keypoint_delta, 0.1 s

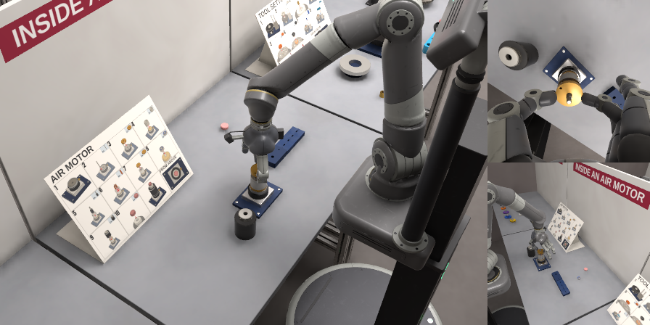R 55 1177 1139, -1 100 -1, -11 1 99, 41, tips 0 -32 159, 30 94 177, 0 32 160, -30 94 176. Base. Camera 1311, 1 71 70, 100 -1 0

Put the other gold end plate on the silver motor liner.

R500507500498500515502500485t500511495i500501500m500483493r500501500 B500500500
